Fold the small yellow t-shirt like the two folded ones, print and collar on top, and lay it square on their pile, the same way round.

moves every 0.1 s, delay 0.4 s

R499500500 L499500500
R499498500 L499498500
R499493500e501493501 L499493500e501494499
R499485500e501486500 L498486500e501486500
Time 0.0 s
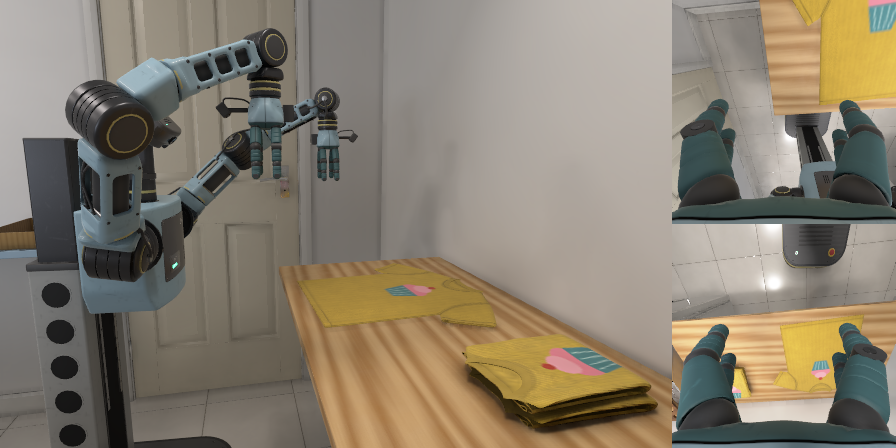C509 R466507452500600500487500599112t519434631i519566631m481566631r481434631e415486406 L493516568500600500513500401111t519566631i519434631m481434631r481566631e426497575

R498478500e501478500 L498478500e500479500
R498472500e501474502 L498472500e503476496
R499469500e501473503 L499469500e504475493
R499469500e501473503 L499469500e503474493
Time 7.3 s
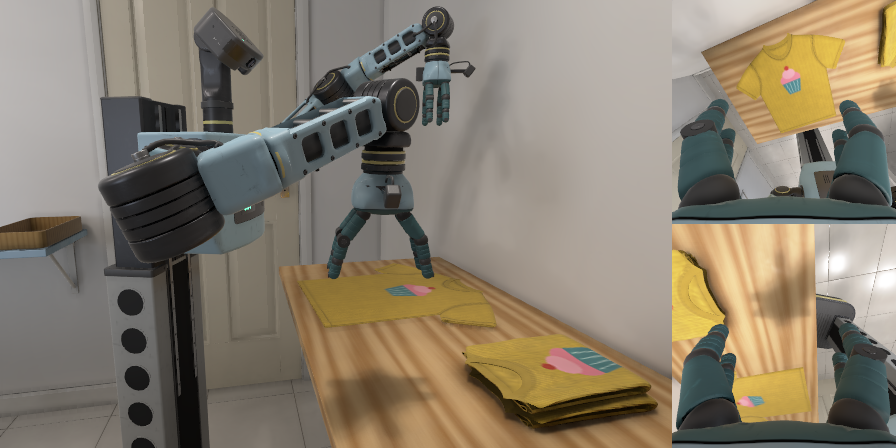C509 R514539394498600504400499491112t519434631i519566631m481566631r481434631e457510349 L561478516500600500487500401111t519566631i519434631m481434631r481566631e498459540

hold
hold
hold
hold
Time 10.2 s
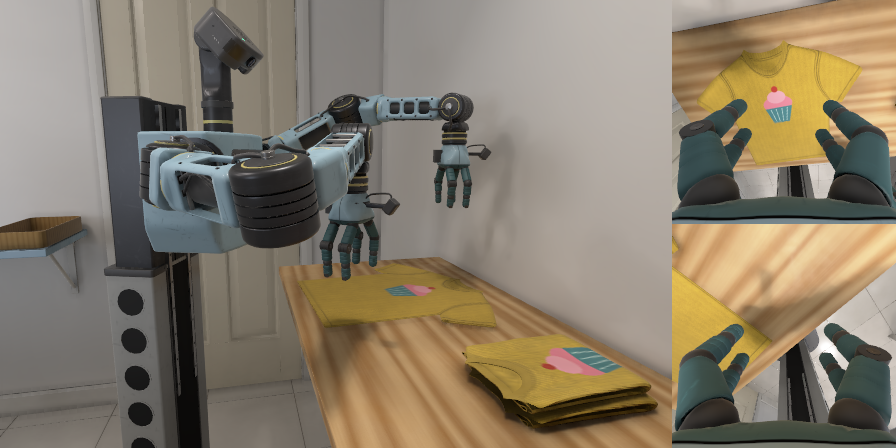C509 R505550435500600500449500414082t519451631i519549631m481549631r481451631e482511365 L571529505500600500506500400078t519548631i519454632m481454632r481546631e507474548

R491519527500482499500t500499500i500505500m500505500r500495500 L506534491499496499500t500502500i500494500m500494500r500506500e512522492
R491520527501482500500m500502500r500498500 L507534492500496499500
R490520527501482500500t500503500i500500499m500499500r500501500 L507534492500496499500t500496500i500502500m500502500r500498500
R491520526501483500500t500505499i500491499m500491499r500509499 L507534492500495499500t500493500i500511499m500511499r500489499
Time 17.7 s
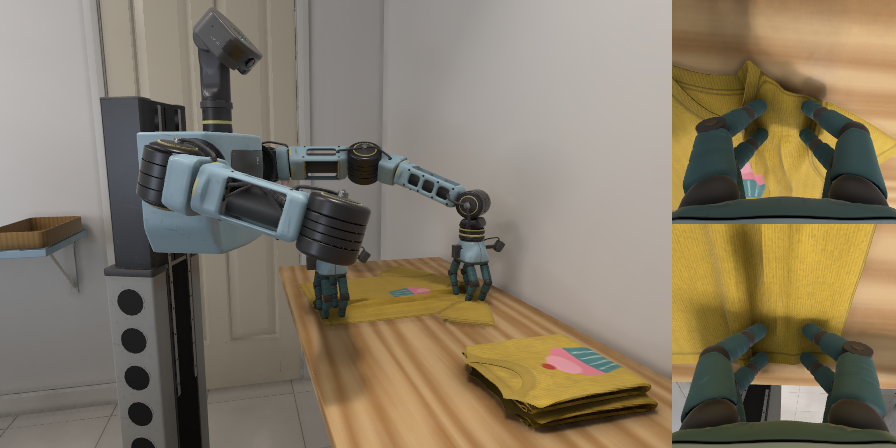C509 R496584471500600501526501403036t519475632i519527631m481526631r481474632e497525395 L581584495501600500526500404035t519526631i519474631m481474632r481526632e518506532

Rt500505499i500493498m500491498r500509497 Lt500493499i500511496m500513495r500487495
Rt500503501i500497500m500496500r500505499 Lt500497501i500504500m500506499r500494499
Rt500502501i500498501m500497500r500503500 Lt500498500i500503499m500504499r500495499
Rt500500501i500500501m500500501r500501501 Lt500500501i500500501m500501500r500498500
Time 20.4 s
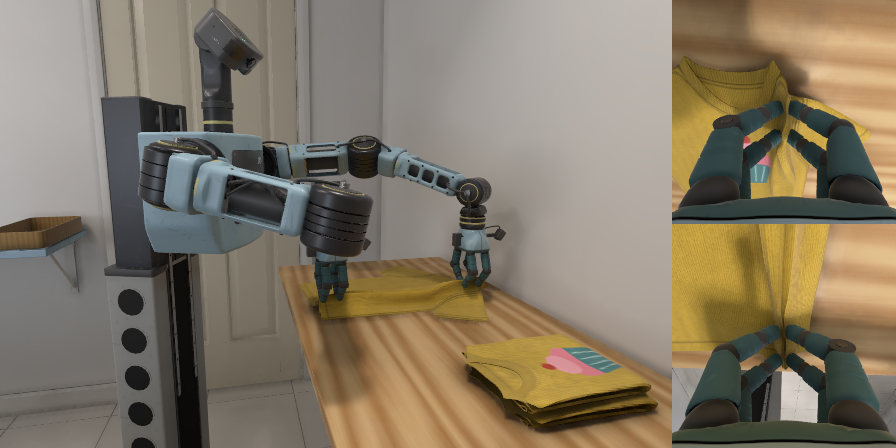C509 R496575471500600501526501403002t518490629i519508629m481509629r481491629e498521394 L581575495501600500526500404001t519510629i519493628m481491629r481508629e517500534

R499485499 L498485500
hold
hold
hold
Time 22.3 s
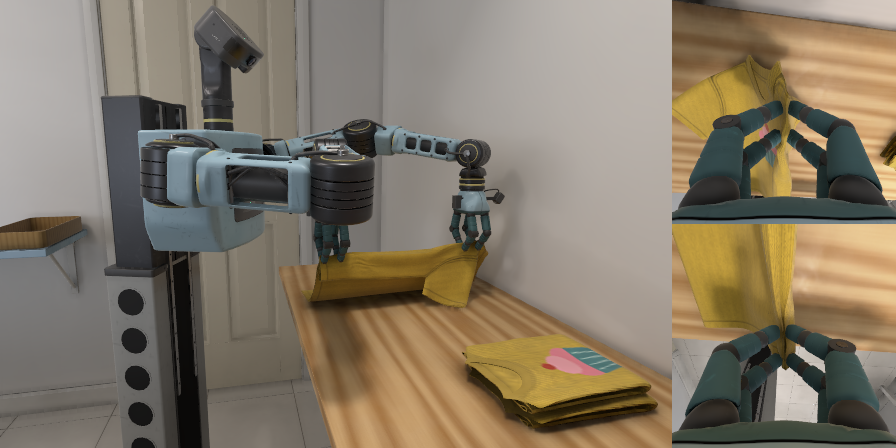C509 R496553470500600498531498405002t518490629i519508629m481509629r481491629e500507396 L580552498501600498531498405001t519510629i519493628m481491629r481508629e515489540

R503471494497494499500e494470498 L495471512497494499500
R504471493497493499500e492468498 L496470512497493499500
R505471492496492498500e491469497 L495470513496492499500
R507470491496491498500e489468497 L495470514496491498500
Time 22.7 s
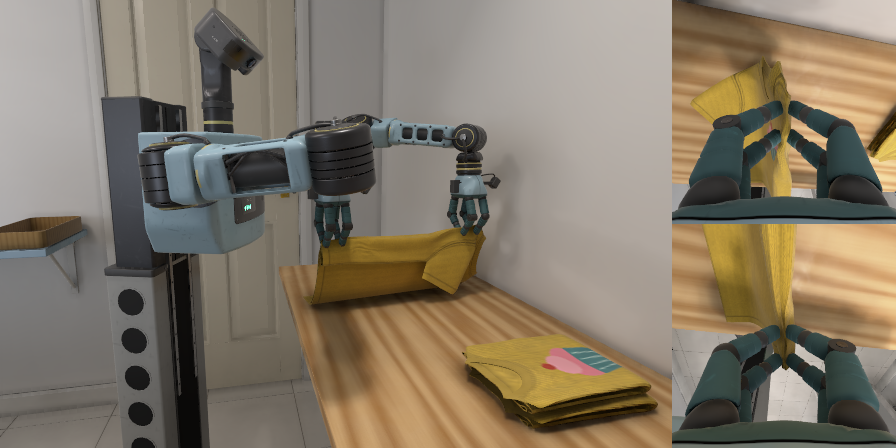C509 R497543468501600496536495407002t518490629i519508629m481509629r481491629e499497395 L580543501503600495536495407001t519510629i519493628m481491629r481508629e512485545

R509471490496491497500e488469497 L494470516496490498500
R510471489495490497500e486470497 L494471517496490498500
R511473488495490497500e485472497 L494472516496490498500t500479488e488489515
R512473488495489497500e485473498 L494473516495490497500e487489516
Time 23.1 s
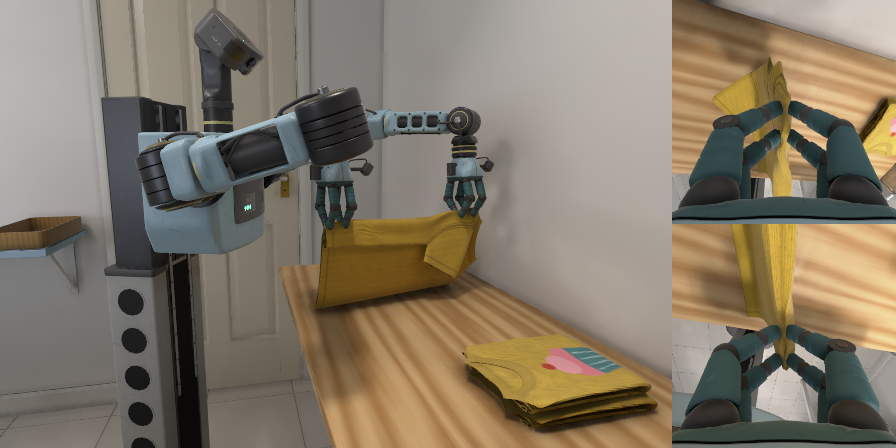C509 R499534466503600492543492410002t518490629i519508629m481509629r481492629e497488395 L579534505504600492543491410001t518510629i519493628m481491629r481508629e510481548

R513475489495489497500e485475498 L494474516495489496500
R513476489495489496500e487480499 L493476516495489496500
R514477490495489496500e488483499 L492477516496489496500
R515478490495489495500e488484500 L492478516496489496500
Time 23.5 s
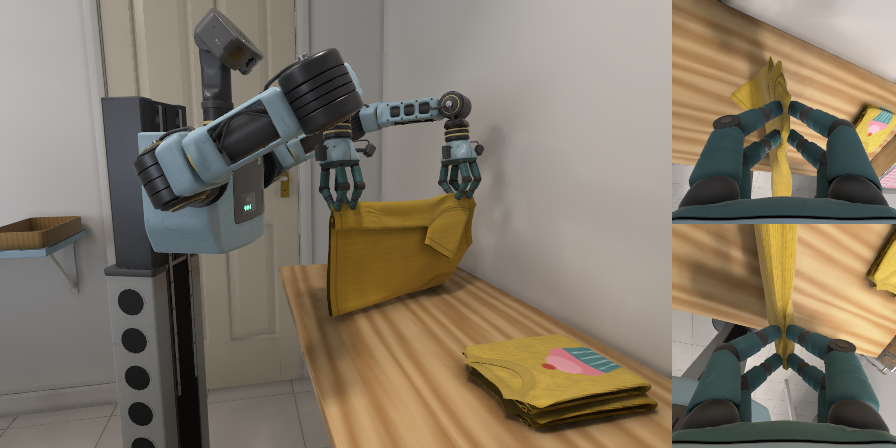C509 R503523462508599487554485417002t518490629i519508629m481509629r481492629e491475394 L577523511509599487554484417001t518510629i519493628m481491629r481508629e505476556

R516479490495489495500t500520489e489486500 L493479515496489496500
R517480491495489495500e489486500 L493480515495489496500
R518481492495489494500e489486501 L493480515495489495500
R519481493495489494500e491488502 L493481515495489495500
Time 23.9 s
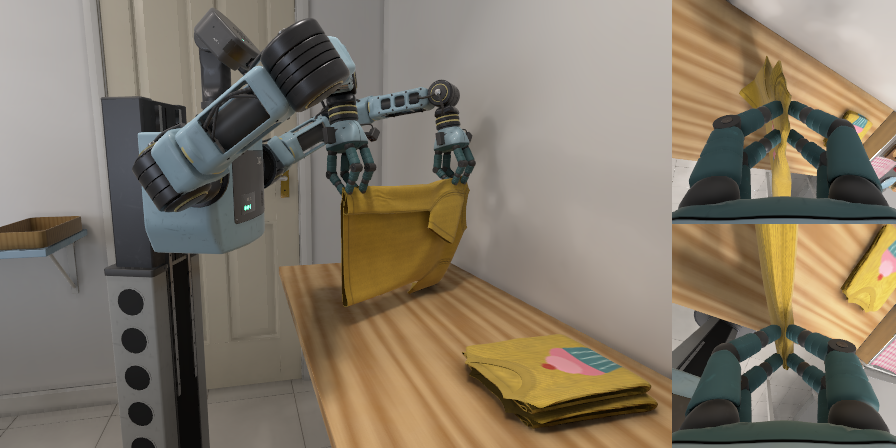C509 R508516459513598483563479425002t519490629i519508629m481509629r481492629e487469393 L576515516515597483562477425001t518510629i519493628m481492629r481508629e501474562

R519481494495489494500r500531479e494492502 L494481515496489495500
R520482494495489494500e497496502 L494482515496489495500
R521483494496489493500e498498501 L495482514496489494500
R523484495496489493500e499499501 L495483514496489494500
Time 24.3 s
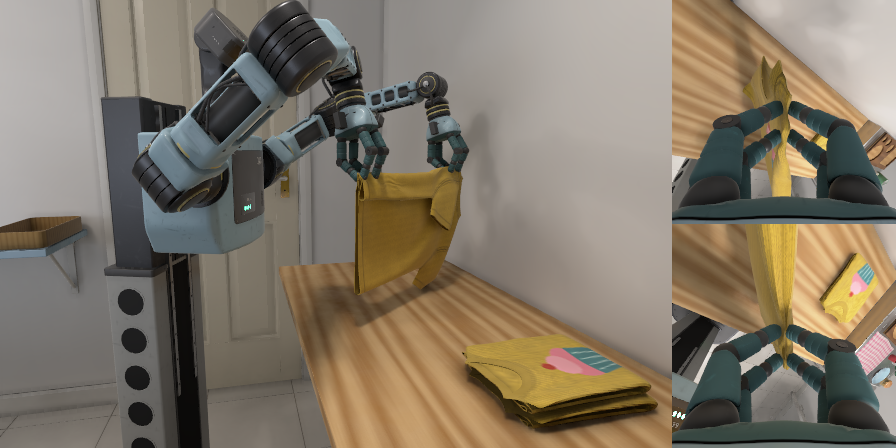C509 R516508456523595480572470437001t519491628i519508629m481509629r481492629e482463394 L574508523524595479571468437001t518510629i519493628m481492629r481509629e494473570

R523484496496489493500 L495484513496489494500
R524486497496490493500 L496486513497490494500
R524487497496490493500 L497487512497490493500
R525489498497489493500 L497489512497490493500
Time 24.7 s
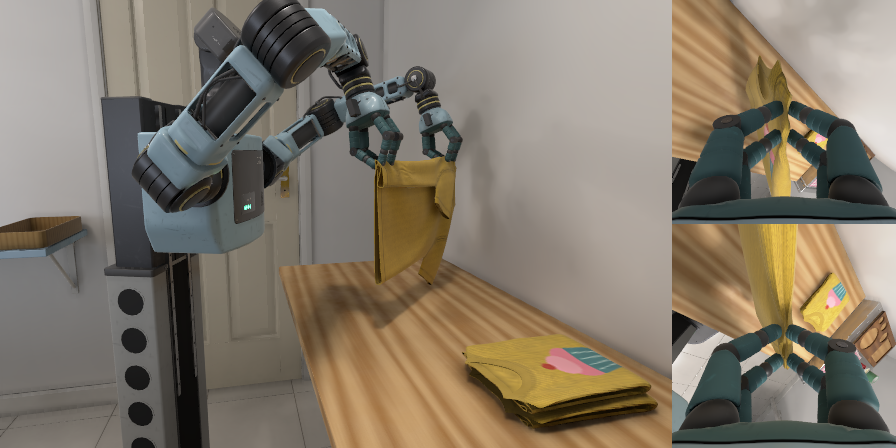C509 R523501454532592478577461449001t519491628i519508629m481509629r481492629e481462394 L572501528533592478576460449000t518510629i519493628m481492629r481509629e488473575

R526491499497489492500 L497491511497490493500
R526494499497489492500 L497493511497489494500e493510511
R527496500498490493500 L498495511497489494500e494511511
R528498500498490493500 L499497511498490494500
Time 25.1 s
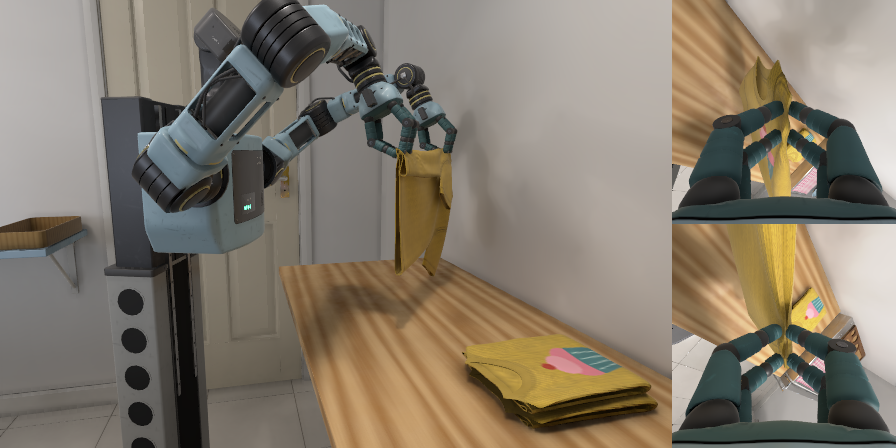C509 R531497453540589478579454459001t519491628i519508629m481509629r481492629e482462395 L572497532541588479579453459000t518510629i519493628m481492629r481509629e485473579

R529499501498490493500 L500499510498490493500
R529500501498490493500 L501499510499490493500
R529500502499490493500 L502500509499491494500
R530501503499491493500 L503499508499491494500
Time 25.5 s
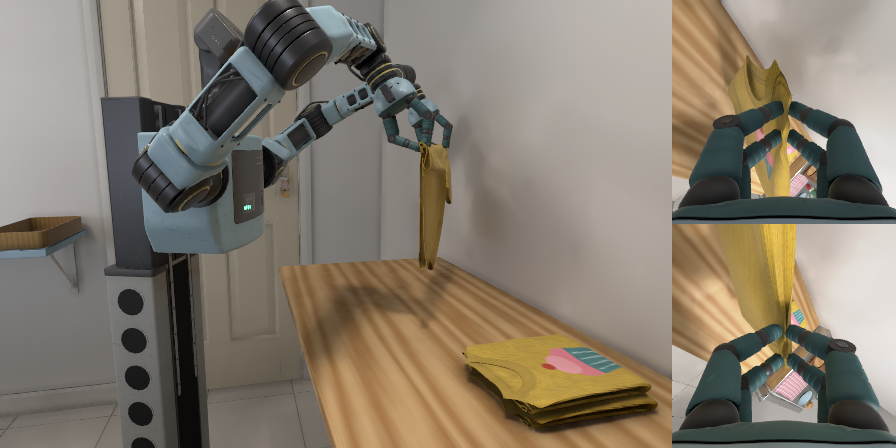C509 R543494453551584482579446472001t519491628i519508629m481510629r481492629e483463395 L571494537552583482579445473000t518510629i519493628m481492629r481509629e481477584

R530501503499491493500 L504500508499492494500e499508504
R529501503499492494500 L504500508499492494500e500509504
R528501504500492495500 L505501507499492495500e501508503
R527501504500493495500 L505501506499492495500
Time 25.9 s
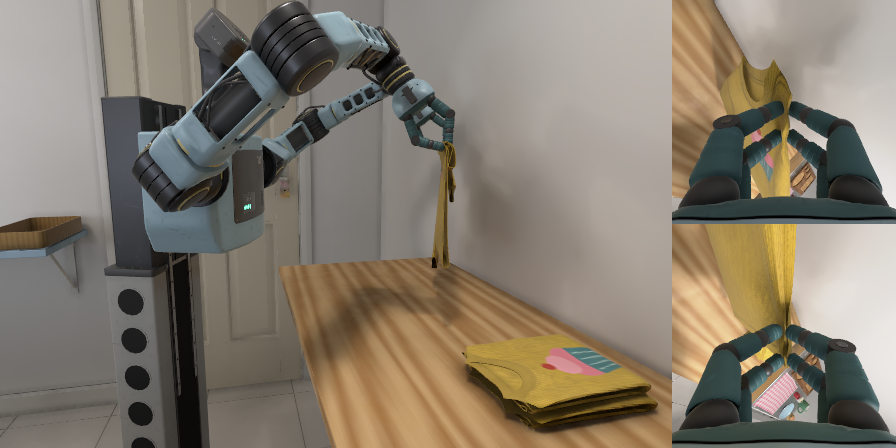C509 R552494454558580486578440482001t519491628i519508629m481510629r481493629e485465395 L572494541559579486577439482000t518510629i519493628m481492629r481509629e479479586

R526502504500493495500 L506501506500493496500
R525502504500493495500 L506501505500494496500
R524502504500493495500 L506501505500494496500
R524502504500494495500 L506502505500494496500
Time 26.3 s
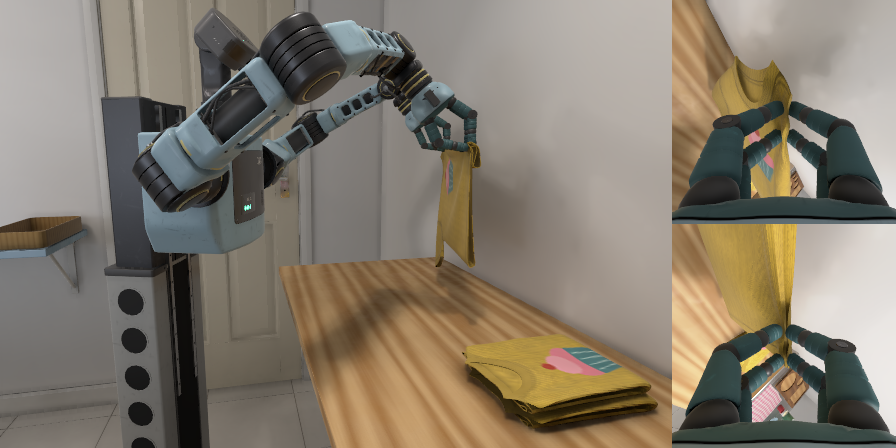C509 R563495456565576491575435490001t519491628i519508629m481510629r481493629e487468397 L574495544566575491574434490000t518510629i519493628m481492629r481509629e478482587

R523502504500494495500 L505502505500494496500
R522503504501495496500 L505502504500495496500
R520503504501495496500 L506502504500495496500
R519503504501495497500 L506502503500495497500
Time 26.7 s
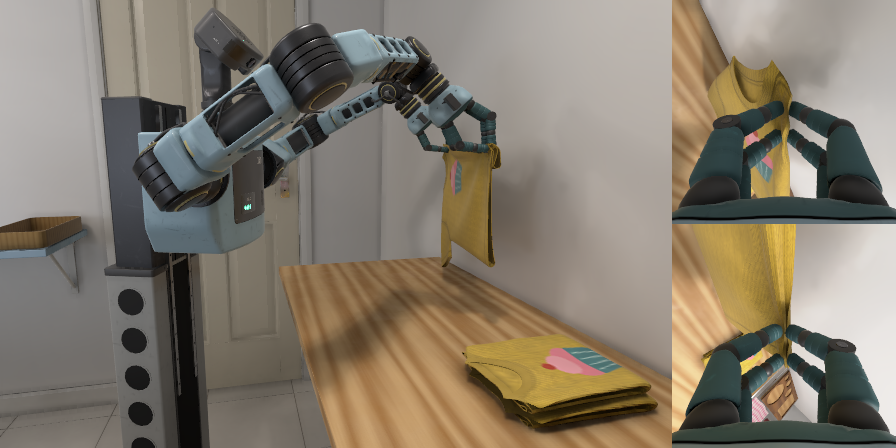C509 R574495458570572497572430497001t519491628i519508629m481510629r481493629e490471400 L578495547570571497571430497000t518510629i519493628m481492629r481509629e479483588

R513502502500497497500 L504501502
R506500501500498498500
L499499500500499499500
hold
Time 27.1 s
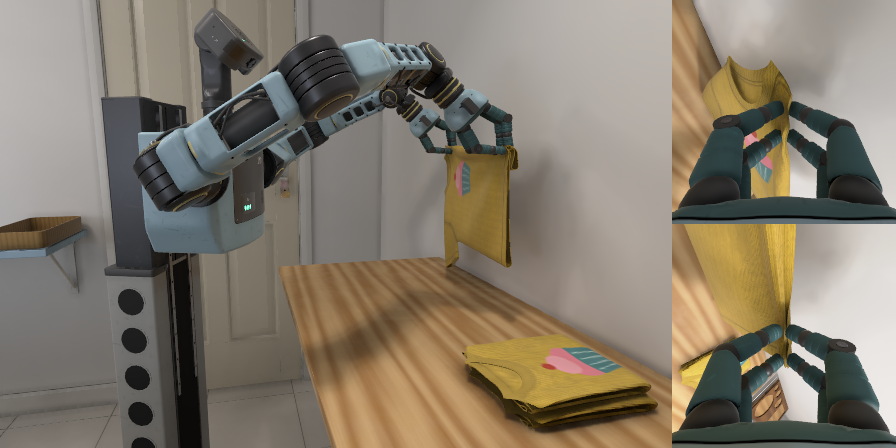C509 R582496459572569501569428501001t519491628i519508629m481510629r481493629e492473402 L580496548573568501568427501000t518510629i519493628m481492629r481509629e479483588

hold
hold
hold
hold
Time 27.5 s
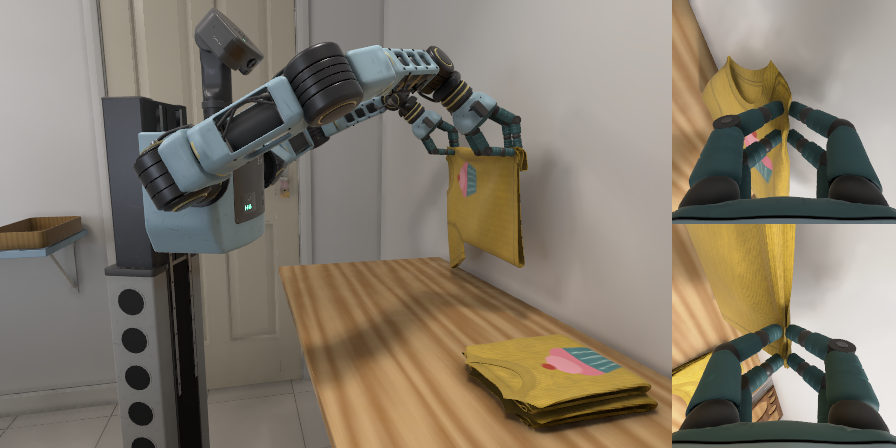C509 R585497460574567503567426503001t519491628i519508629m481510629r481493629e493475403 L581497549574567503567426503000t518510629i519493628m481492629r481509629e479483588

R498499498 L498499498
hold
hold
R498500499
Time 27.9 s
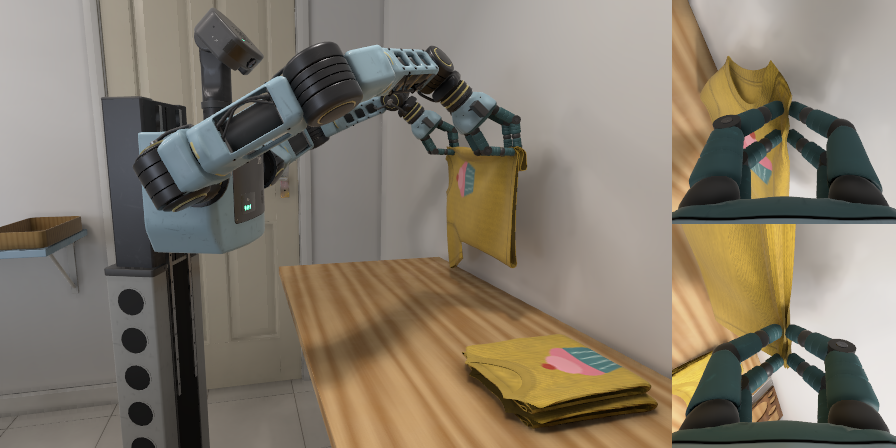C509 R585497460574567503567426503001t519491628i519508629m481510629r481493629e493475403 L581497549574567503567426503000t518510629i519493628m481492629r481509629e479483588

hold
hold
hold
hold
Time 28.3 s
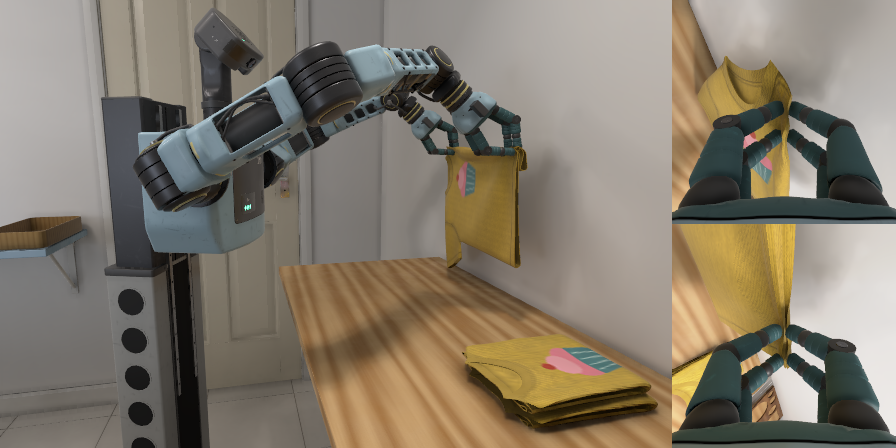C509 R585497460574567503567426503001t519491628i519508629m481510629r481493629e493475403 L581497549574567503567426503000t518510629i519493628m481492629r481509629e479483588

hold
hold
hold
hold
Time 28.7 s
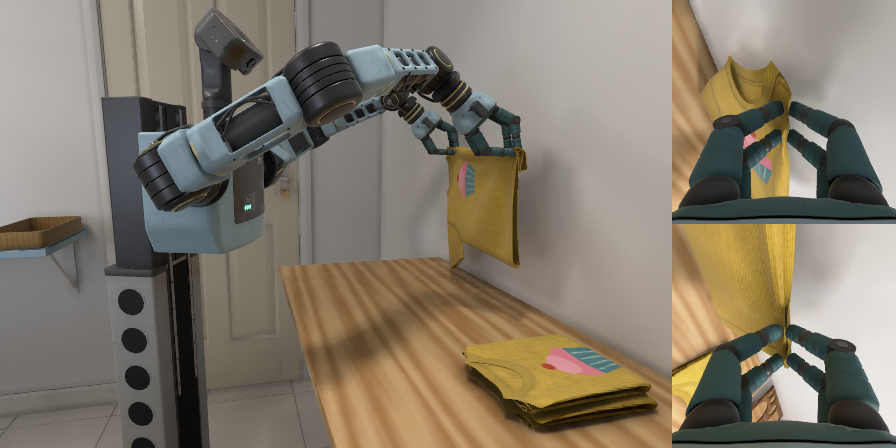C509 R585497460574567503567426503001t519491628i519508629m481510629r481493629e493475403 L581497549574567503567426503000t518510629i519493628m481492629r481509629e479483588

hold
hold
R499499498 L499499498
R499499497 L500499497 B499501501
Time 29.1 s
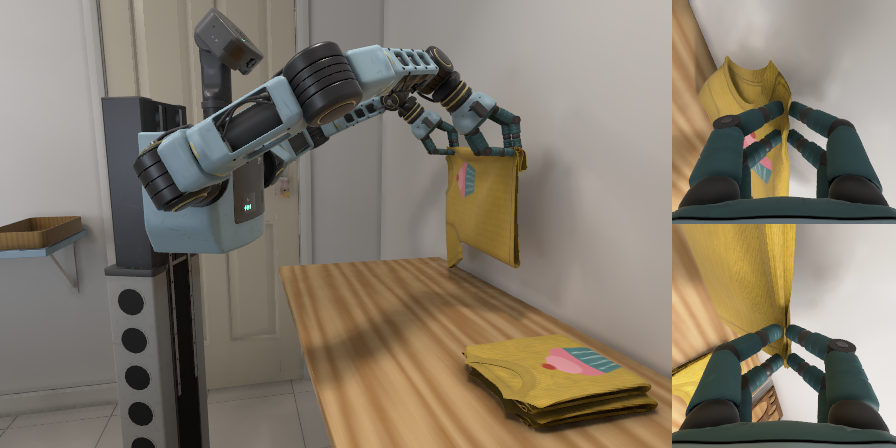C509 R585497460574567503567426503001t519491628i519508629m481510629r481493629e493475403 L581497549574567503567426503000t518510629i519493628m481492629r481509629e479483588

R501499495 L502499495500501500500 B498501502
R501499493 L504499493 B496502503
R503499490500501500500 L505499490 B495503504
R504499487 L507499487500501500500 B494505504
R505499484500502500500 L509498485 B493505505
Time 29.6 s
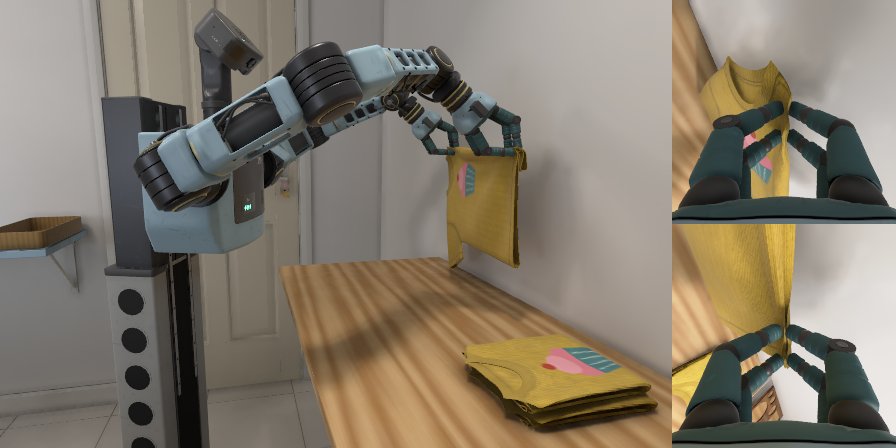C509 R585497460574567503567426503001t519491628i519508629m481510629r481493629e493475403 L581497549574567503567426503000t518510629i519493628m481492629r481509629e479483588

R507499482 L512499483500502500500 B491506507
R507499479500502499500 L513499480 B490506508
R508499478500502499500 L514498478500502499500 B490507508
R509499476 L516499477500502499500 B489508509
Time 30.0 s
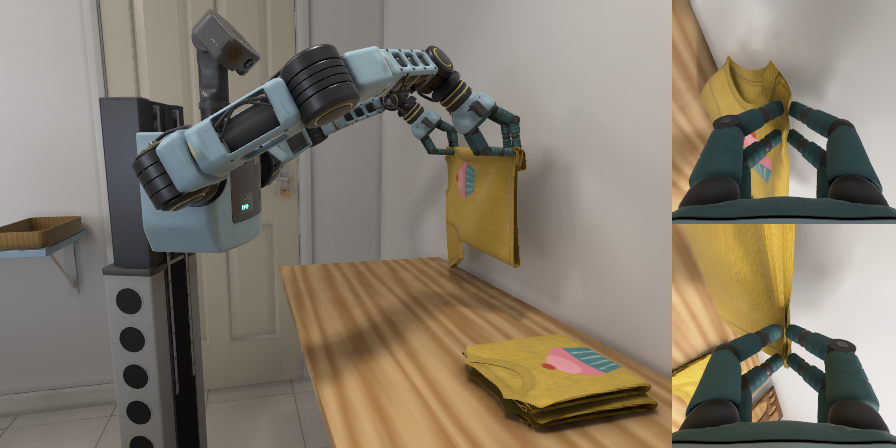C509 R585497460574568503567426503001t519491628i519508629m481510629r481493629e492475405 L581497549574567503567426503000t518510629i519493628m481492629r481509629e478481588

R511500474500502500500 L518499475500502499500 B488508510
R511499474500503500500 L519499474500502499500e518489478 B487508510
R511499473 L518498473500503499500 B486509510
R511499470500503500500 L519499471 B486510511
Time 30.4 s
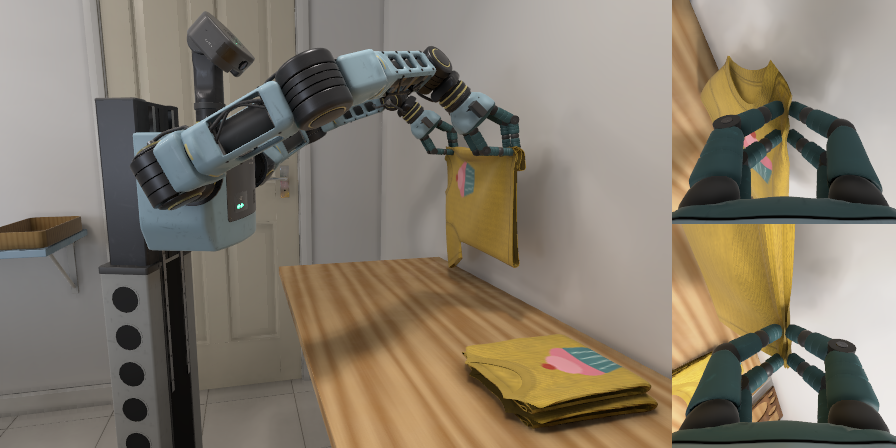C509 R585497460574567503567426503001t519491628i519508629m481510629r481493629e490476407 L581497549574567504567426503000t518510629i519493628m481492629r481509629e477478588

R512499470499503500500 L520499472500503500500 B486510511
R512499471499503500500 L521499471 B486509511
R513500471500503499500 L521499471500503500500 B486509511
R512499470500503499500 L520499470500503499500 B486509511
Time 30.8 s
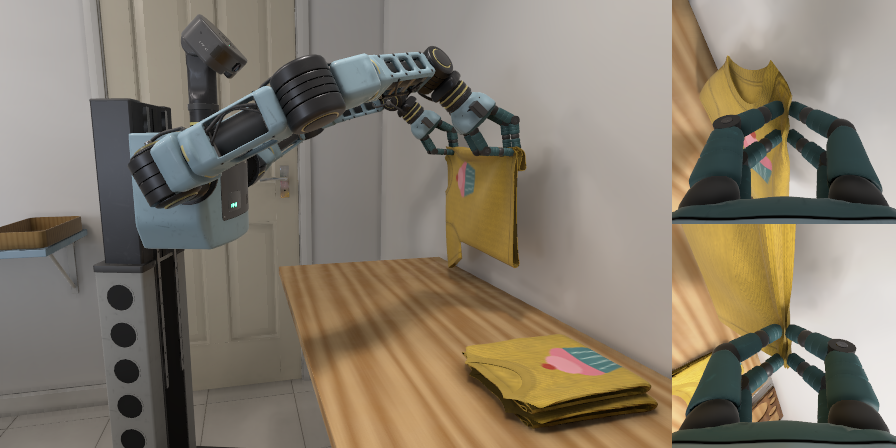C509 R585497461574567504567426503001t519491628i519508629m481510629r481493629e486478411 L580497550574567504567426503000t518510629i519493628m481492629r481509629e475474586

R512499470 L519498471500503499500 B486509511
R511499472500502500500 L519499473 B487509511
R510499473500502500500 L518499474500502499500 B488509510
R510499475500503500500 L518499475500502499500 B488508509
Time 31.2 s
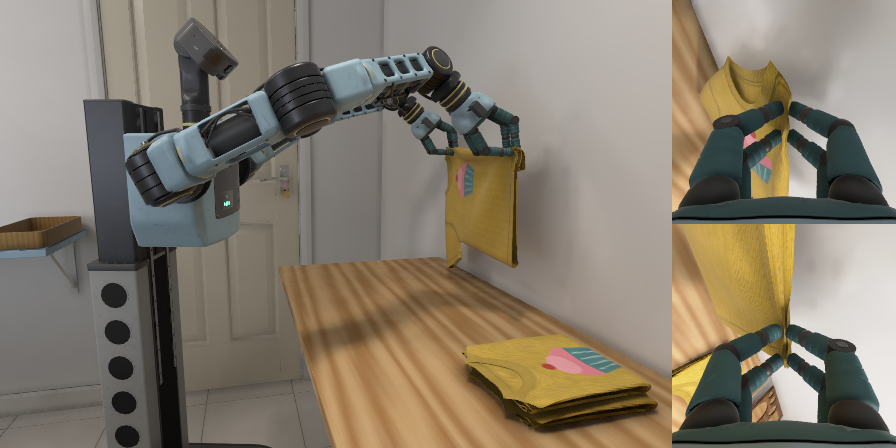C509 R585497461574567503567426503001t519491628i519508629m481510629r481493629e484479415 L581497550574567504567426503000t518510629i519493628m481492629r481509629e474473584

R510500476 L517500476500503499500 B488507509
R508499478500502499500 L515499478 B489507508
R507499479500502499500 L513498481500502499500 B491506507
R507499482 L512499483 B492505506
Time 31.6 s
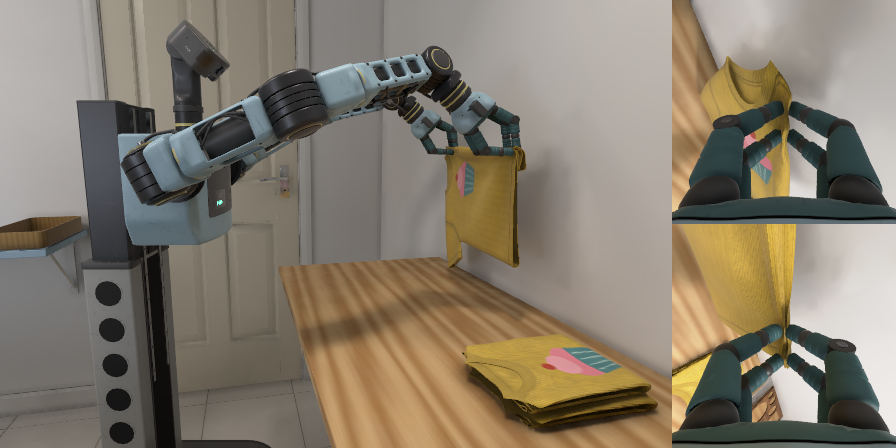C509 R585497460574567503567426503001t519491628i519508629m481510629r481493629e481480419 L581497550574567504567426503000t518510629i519493628m481492629r481509629e472474581

R506500485500502500500 L510500485500501500500 B493505506
R505500487 L508500487500501500500 B494504505
R502499491 L505499491 B496503504
R501499493 L503499493 B497502503
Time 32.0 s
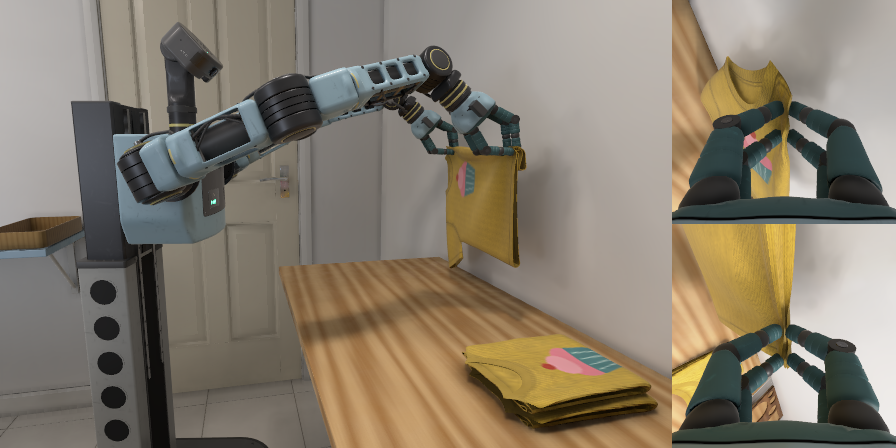C509 R585497460574567503567426503001t519491628i519508629m481510629r481493629e479481424 L581496549574567504567426503000t518510629i519493628m481492629r481509629e471475576

R500499495 L502500495
R500500497 L500499498500500499500
L499499499
hold
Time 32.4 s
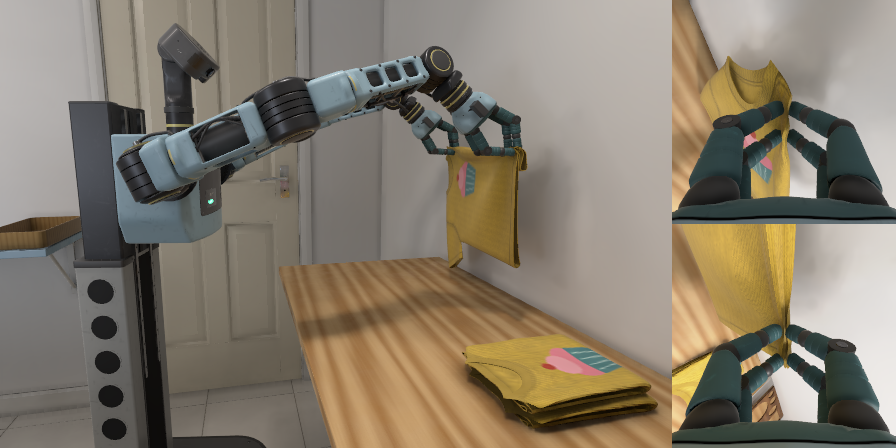C509 R585497460574567503567426503001t519491628i519508629m481510629r481493629e477482427 L581497549574567504567426503000t518510629i519493628m481492629r481509629e470477572

hold
hold
hold
hold
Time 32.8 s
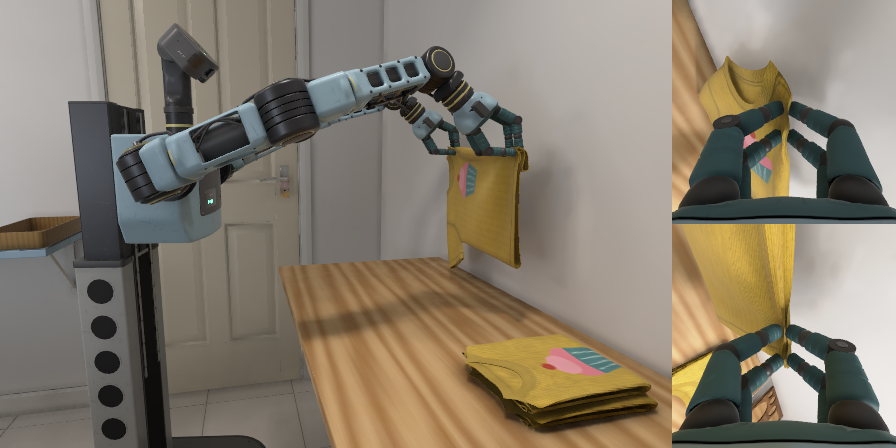C509 R586497459574567503567426503001t519491628i519508629m481510629r481493629e477482427 L582497548574567504567426503000t518510629i519493628m481492629r481509629e470477572

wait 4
R493504500m500468478 L493504500
R487508500 L487509500
R482512499 L483513500
R480513499 L481514500
R480515499 L480515500
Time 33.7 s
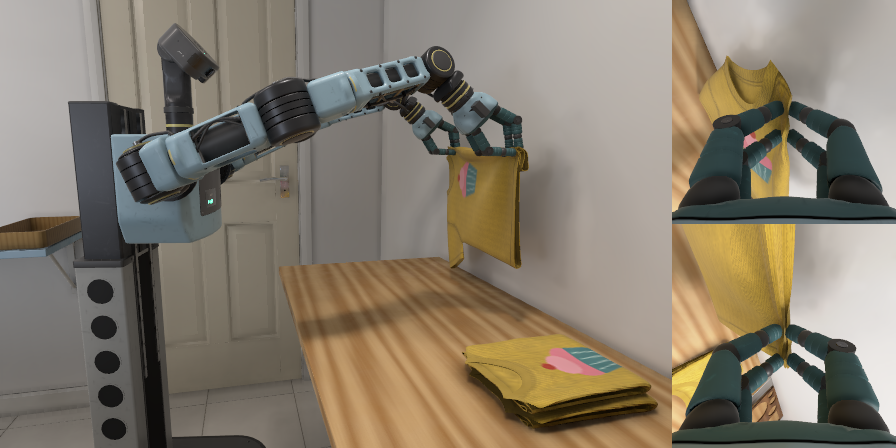C509 R586497459574567503567426503001t519491628i519508629m481510629r481493629e477482427 L582497548574567504567425503000t518510629i519493628m481492629r481509629e470477572

R481516500 L480516499499500501500r500468478
R481517500 L480517499
R480517500 L480517500
R479518499 L480517500
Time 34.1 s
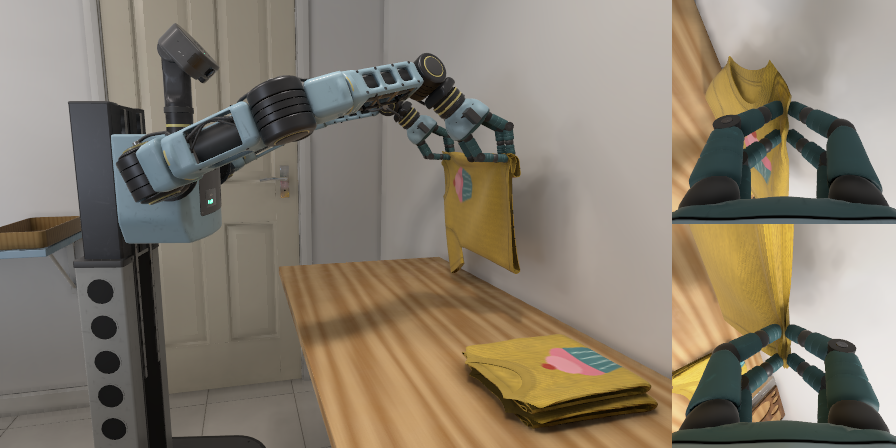C509 R581501459574567503567426503001t519491628i519508629m481510629r481493629e476482419 L577501548575566504566425503000t518510629i519493628m481492629r481509629e467476579

R479518499 L479518500
R479518499 L479518499500500501500
R479519499 L479519499
R478520499500500502500 L479520499500500502500
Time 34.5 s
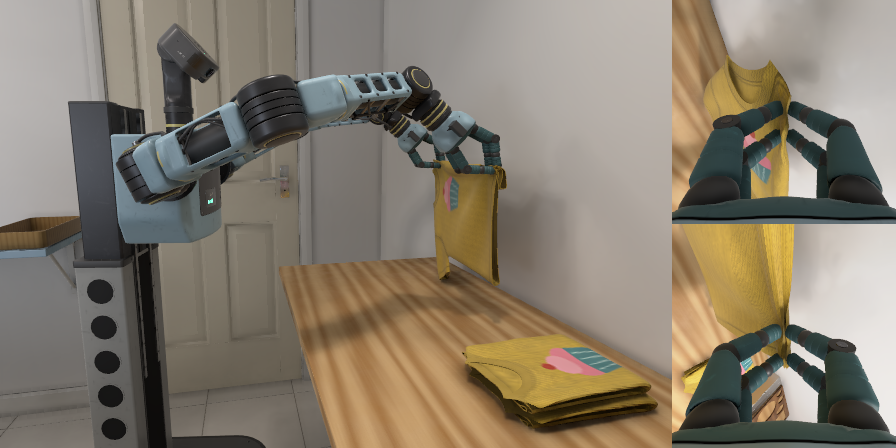C509 R575507459574567503567426503001t519491628i519508629m481510629r481493629e473483412 L571507548574567503567425503000t518510629i519493628m481492629r481509629e463475585

R478521499 L478521499
R478521499500500502500 L477521499500500502500
R478521499500499502500 L477521499500500502500
R477521499500499502500 L477521499500500502500e494501508
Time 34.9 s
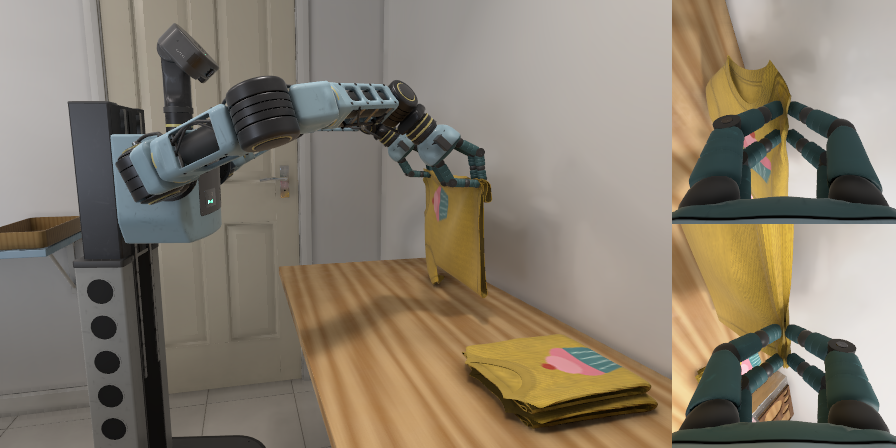C509 R567514459574567503567426503001t519491628i519508629m481510629r481493629e470485404 L563514548574567503567426503000t518510629i519493628m481492629r481509629e460476592

R477522498500500502500 L477522499500500502500
R477522498500500502500 L477522499500500502500
R477523499500500503500 L477523499500500503500
R477523499 L477523499
